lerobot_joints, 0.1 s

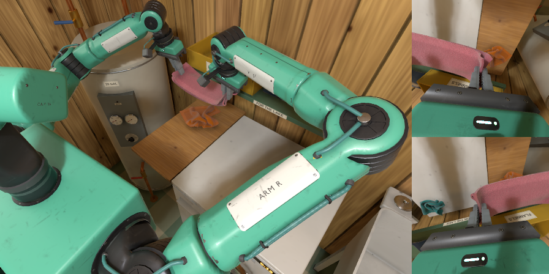R joints 122 30 -106 101 -73 75 -105, 598 -79 408, 24 12 -96, 11 98 15, 7. L joints 90 35 -63 97 88 -101 54, 625 141 409, 20 -19 -96, 14 98 -16, 6. Torso joints 728. Base. Camera 52 -377 899, 54 39 -75, 56 -83 -3
{"right_j1.pos": 122.2, "right_j2.pos": 30.2, "right_j3.pos": -105.7, "right_j4.pos": 100.7, "right_j5.pos": -73.2, "right_j6.pos": 74.6, "right_j7.pos": -105.4, "right_grip.pos": 6, "left_j1.pos": 89.6, "left_j2.pos": 35.0, "left_j3.pos": -63.0, "left_j4.pos": 97.1, "left_j5.pos": 87.5, "left_j6.pos": -101.2, "left_j7.pos": 53.8, "left_grip.pos": 6, "t1.pos": 727.9, "forward.pos": 0.0, "left.pos": 0.0, "turn_left.pos": 0.0}

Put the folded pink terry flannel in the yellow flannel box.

{"right_j1.pos": 122.8, "right_j2.pos": 27.0, "right_j3.pos": -104.8, "right_j4.pos": 95.4, "right_j5.pos": -73.2, "right_j6.pos": 76.4, "right_j7.pos": -107.4, "right_grip.pos": 6, "left_j1.pos": 91.9, "left_j2.pos": 34.3, "left_j3.pos": -62.8, "left_j4.pos": 93.2, "left_j5.pos": 86.0, "left_j6.pos": -102.0, "left_j7.pos": 50.4, "left_grip.pos": 5, "t1.pos": 727.9, "forward.pos": 0.0, "left.pos": -0.1, "turn_left.pos": 0.0}
